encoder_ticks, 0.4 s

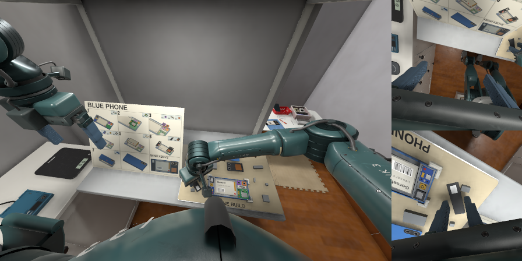R joints 79 10 -105 104 -111 74 59, 354 44 40, 10 7 -99, -64 77 -1, 30. L joints 102 83 -73 131 -69 110 -127, 290 324 306, 1 -1 -100, 0 -100 1, 110. Torso joints 469. Base. Camera 112 10 542, 73 9 -68, 13 -99 0
2944,2156,859,3229,780,2891,2721,30,3211,2992,1220,3541,1267,3301,598,110,469,0,0,2048

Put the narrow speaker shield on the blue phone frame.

2928,2156,848,3213,764,2873,2715,30,3211,2992,1220,3541,1267,3301,597,110,469,0,0,2048
